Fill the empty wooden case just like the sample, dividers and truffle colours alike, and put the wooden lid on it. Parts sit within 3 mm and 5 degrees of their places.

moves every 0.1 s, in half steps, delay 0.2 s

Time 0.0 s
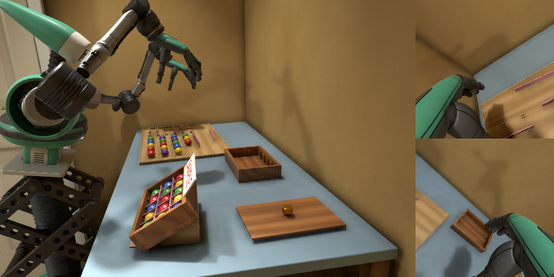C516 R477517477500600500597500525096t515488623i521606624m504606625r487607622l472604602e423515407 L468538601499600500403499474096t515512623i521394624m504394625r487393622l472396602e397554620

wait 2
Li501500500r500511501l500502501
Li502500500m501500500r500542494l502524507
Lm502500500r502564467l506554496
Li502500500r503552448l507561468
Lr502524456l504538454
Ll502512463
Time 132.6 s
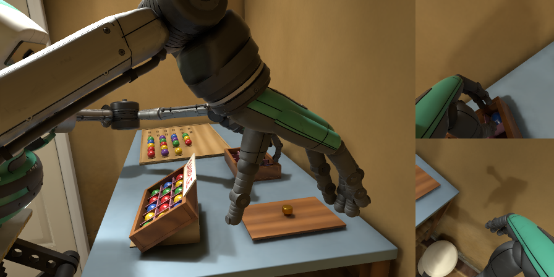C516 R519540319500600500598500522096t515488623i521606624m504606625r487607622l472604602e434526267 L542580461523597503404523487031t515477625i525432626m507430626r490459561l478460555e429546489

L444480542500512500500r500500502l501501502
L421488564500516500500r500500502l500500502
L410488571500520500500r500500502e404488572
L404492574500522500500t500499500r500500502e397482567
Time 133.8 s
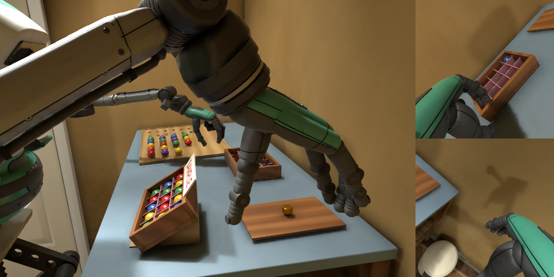C516 R519540319500600500598500522096t515488623i521606624m504606625r487607622l472604602e434526267 L494574497523597496405523523038t515480625i524427626m507426626r490460566l478461559e377536514

L406516573500520502500
L414520570500520500500
L422524561498518500500
L440522549499514502500
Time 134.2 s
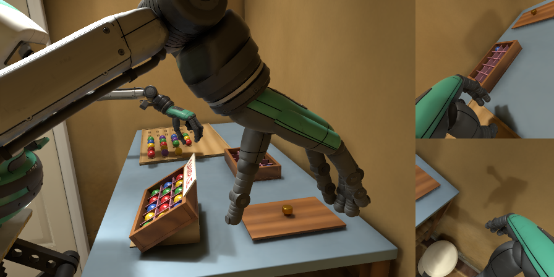C516 R519540319500600500598500522096t515488623i521606624m504606625r487607622l472604602e434526267 L476577510522597492410523536038t515480625i524427626m507426626r490460566l478461559e362529512

L458518532500508502500
L479510515
hold
hold
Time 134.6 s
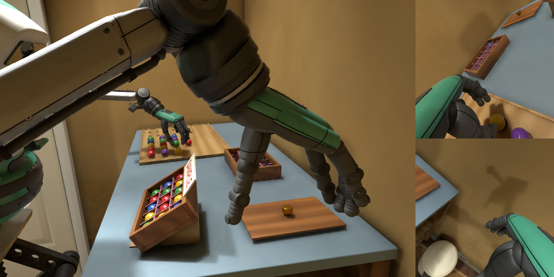C516 R519540319500600500598500522096t515488623i521606624m504606625r487607622l472604602e434526267 L466580518521597491412523542038t515480625i524427626m507426626r490460566l478461559e357527511

L500500500
L500504500
L500516502
L499528502
L499534502
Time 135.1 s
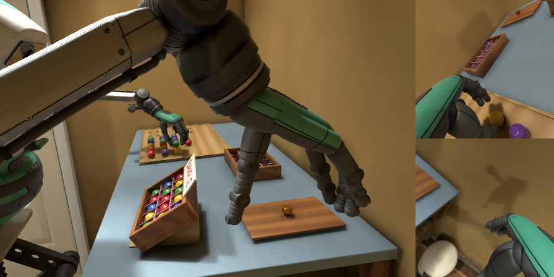C516 R519540319500600500598500522096t515488623i521606624m504606625r487607622l472604602e434526267 L466582518521597491412523542038t515480625i524427626m507426626r490460566l478461559e357527511

L498530500
L500518500
L500506500
hold
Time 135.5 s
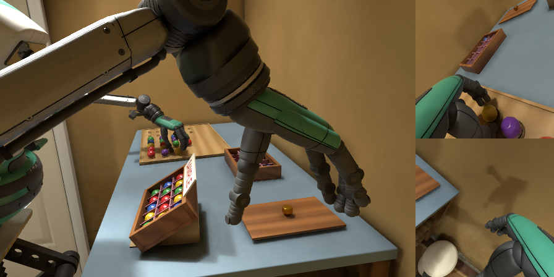C516 R519540319500600500598500522096t515488623i521606624m504606625r487607622l472604602e434526267 L466588518520597491412523542038t515480625i524427626m507426626r490460566l478461559e358528511

hold
Lt500496500i500504500m500504500
Lt500494500i500506500m500506500
Lt500494500i500506500m500506500
Lt500495500i500507500m500506500
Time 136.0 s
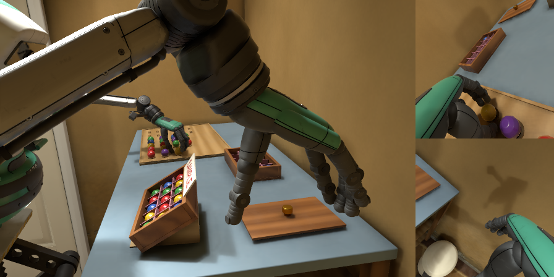C516 R519540319500600500598500522096t515488623i521606624m504606625r487607622l472604602e434526267 L466588518521597491412523542032t515476625i524430626m507429626r490460566l478461559e358528511

Lt500495500m500506500
Lt500496499i500503499m499503499r500500499
Lt501492498i500503499m499503498r500500497l500500498
Ll501500497
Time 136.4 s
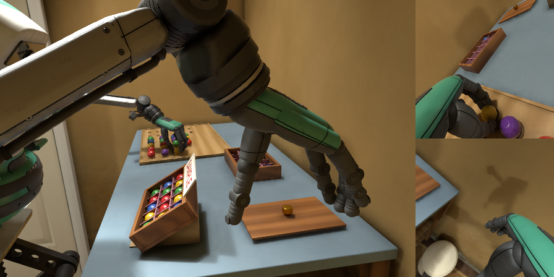C516 R519540319500600500598500522096t515488623i521606624m504606625r487607622l472604602e434526267 L466588518521597491412523542024t515473625i524435626m507434626r490460566l478461559e358528511

L500498500t501491498i499505499m500504499r500500497
L500484500r500500497l501499498
L500468500r500500497l500500498
L501454498500498500500r500500497l500500498
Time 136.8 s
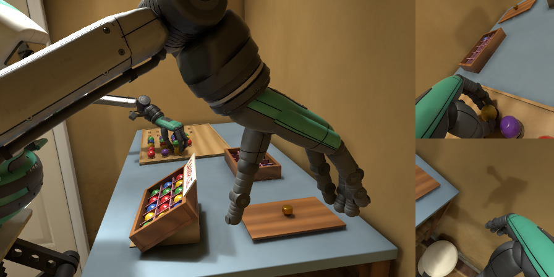C516 R519540319500600500598500522096t515488623i521606624m504606625r487607622l472604602e434526267 L466587518521597491412523542022t515472624i524435626m506435626r490460562l479461556e358528511

L504448493500496500500t500492498r500499497l500500498
L527448473500490500500
L551456453500486500500
L571470434498482500500r500499499l500499499
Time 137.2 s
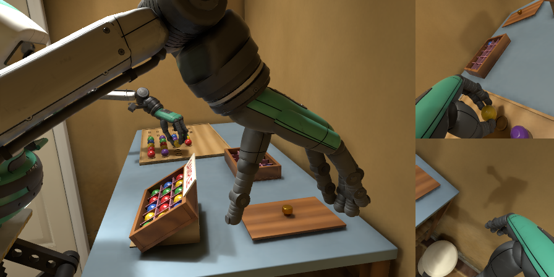C516 R519540319500600500598500522096t515488623i521606624m504606625r487607622l472604602e434526267 L468577516521597492411523539022t515472624i524435626m506435626r490459559l479460554e357527511

L578482428498480500500
L581490425500480498500
L579492426500480498500
L581492425500480498500r499499499l500499499e577534503
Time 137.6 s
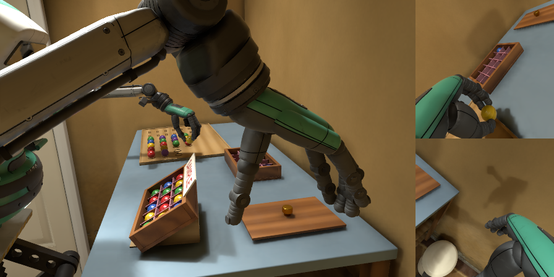C516 R519540319500600500598500522096t515488623i521606624m504606625r487607622l472604602e434526267 L483573503521597494406522527022t515472624i524435626m506435626r490459558l478459553e367532513

L581496425500478500500e588528498
L583498425502478500500e592528491
L581502425500480500500
L581504425500480500500
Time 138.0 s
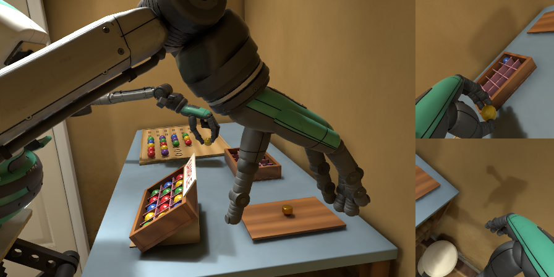C516 R519541319500600500598500522096t515488623i521606624m504606625r487607622l472604602e434527267 L500572488522597497403522513022t515472624i524435626m506435626r490458557l478458552e384539513

L579508426500478500500
L581510425502478500500
L580512428502480500500
L575516433502482500500
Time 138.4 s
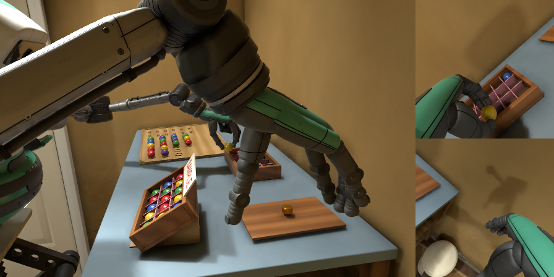C516 R519540319500600500598500522096t515488623i521606624m504606625r487607622l472604602e434526267 L517573473522597500403522499022t515472624i524435626m506435626r490458557l478458552e405544507

L564514442500484500500e576508449
L549514454500488500500e556502460
L532514470502492500500
L515510486
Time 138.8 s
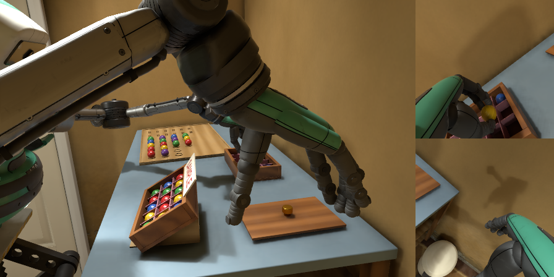C516 R519541319500600500598500522096t515488623i521606624m504606625r487607622l472604602e434526267 L530576461522598502403522488022t515472624i524435626m506435626r490458557l478458552e421547497

L505502497
hold
hold
L500510500
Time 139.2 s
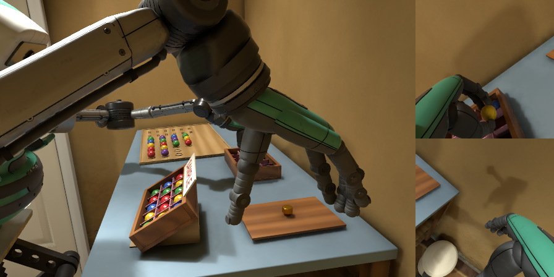C516 R519540319500600500598500522096t515488623i521606624m504606625r487607622l472604602e434527267 L533577460522597503403523487022t515472624i524435626m506435626r490458557l478458552e423547495

L502522500
L502526500
L502522500
L500514500
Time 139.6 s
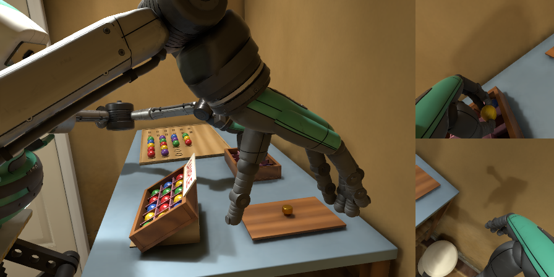C516 R519540319500600500598500522096t515488623i521606624m504606625r487607622l472604602e434527267 L533580460522597503403523487022t515472624i524435626m506435626r490458557l478458552e423548495

hold
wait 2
L500498500t500496499i500503499m500502499
L500496500t499500500i500501500m500501500
Lt500501500i500499500m500499500
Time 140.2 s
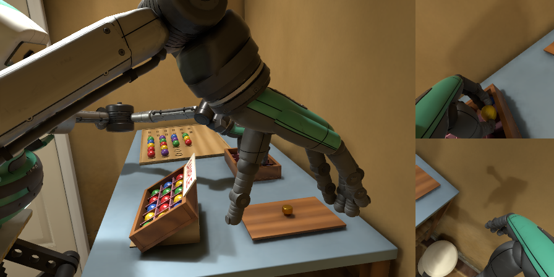C516 R519540319500600500598500522096t515488623i521606624m504606625r487607622l472604602e434527267 L533582460522597503403523487022t515472624i524435626m506435626r490458557l478458552e423549494

Lt500501500i500498500m500498500
Lt501502500i500497500m500497500
L500496500t500503500i500497500m500497500
L498480500t500506500i500492500m500493500r500501502l500501501
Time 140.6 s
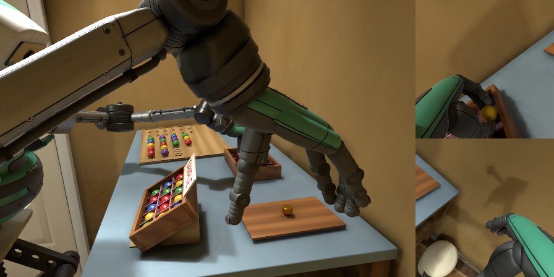C516 R519540319500600500598500522096t515488623i521606624m504606625r487607622l472604602e434527267 L533582460522597503403523487025t514474625i524434626m506433626r490458557l478458552e423549494

L495466503t500505500i500494500r500501504l501503503
L473466523500506500500m500496500l501502504
L447476545500510500500l500501502
L425484567500514500500r500500502l500500502
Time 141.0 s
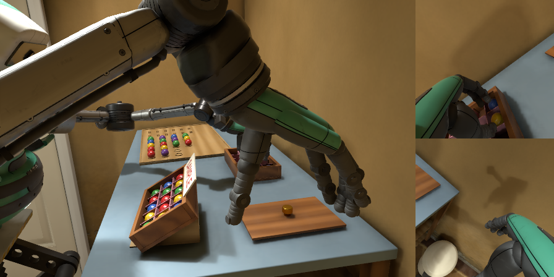C516 R519540319500600500598500522096t515488623i521606624m504606625r487607622l472604602e434527267 L532578460522597503403523487038t514479625i524427626m506427626r490459560l478460554e421547496

L413488574498518500500r500500502e400480563
L410490579498520500500l501500502e389472559
L408490579500520500500r500500502
L408494579500518500500r500500502l500500502
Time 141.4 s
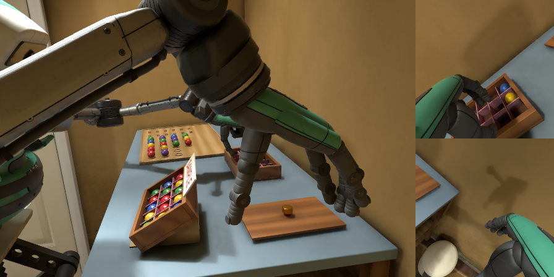C516 R519540319500600500598500522096t515488623i521606624m504606625r487607622l472604602e434527267 L517574473523597501403523497039t514480625i524427626m506426626r490459563l478461557e402544508

L407496577500518502500r500500502l500500502
L410498579499520502500
L410500579499520502500r500501501
L410502581500520500500
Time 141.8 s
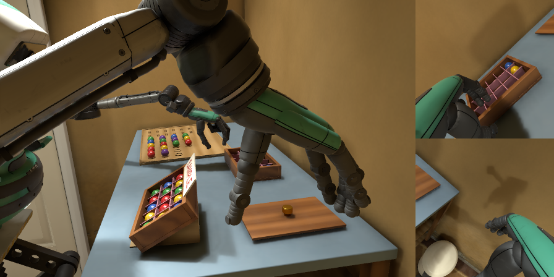C516 R519540319500600500598500522096t515488623i521606624m504606625r487607622l472604602e434527267 L498573488523597499403523510039t514480625i524426626m506426626r490459565l478461559e379537514

L410504579500520500500r500501501
L408508579500518500500
L408510581498518500500
L410514581499518502500
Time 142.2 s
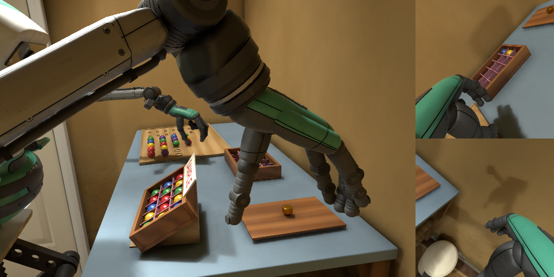C516 R519540319500600500598500522096t515488623i521606624m504606625r487607622l472604602e434527267 L480574504523597495406523523039t514480625i524426626m506426626r490460566l478461559e361529512

L412516578500520502500
L417520573500518500500
L425520567500516500500
L442520551498512500500
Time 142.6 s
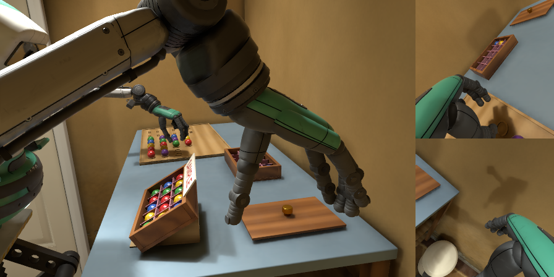C516 R519540319500600500598500522096t515488623i521606624m504606625r487607622l472604602e434527267 L462577519522597493409523535039t514480625i524427626m506426626r490460566l478461559e350524509

L461518536500508502500
L479512517
hold
hold
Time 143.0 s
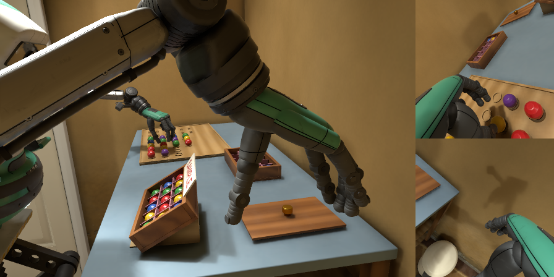C516 R519540319500600500598500522096t515488623i521606624m504606625r487607622l472604602e434527267 L451581528521597491412523542039t514480625i524427626m506426626r490460566l478461559e348524508

hold
L500514500
L500528500
L500534500
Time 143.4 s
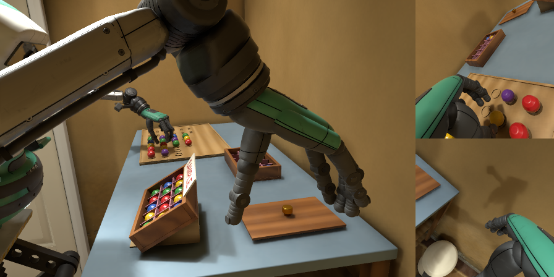C516 R519540319500600500598500522096t515488623i521606624m504606625r487607622l472604602e434527267 L451581528521597491412522542039t514480625i524426626m506426626r490460566l478461559e348524508

L500530500
L500518500
hold
hold
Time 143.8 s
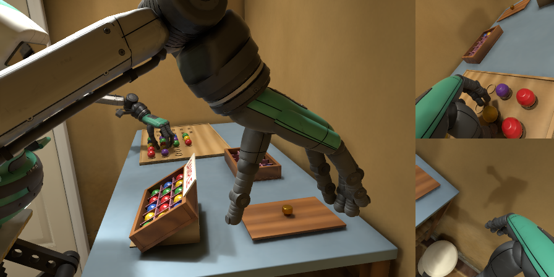C516 R519540319500600500598500522096t515488623i521606624m504606625r487607622l472604602e434527267 L451588528520597491412522542039t514480625i524426626m506426626r490460566l478461559e349525508

Lt501496500i500504500m500504500
Lt501494500i500507500m500509500
Lm500506500
Lt500495500i500507500m500506500
Lt500495500m500504500
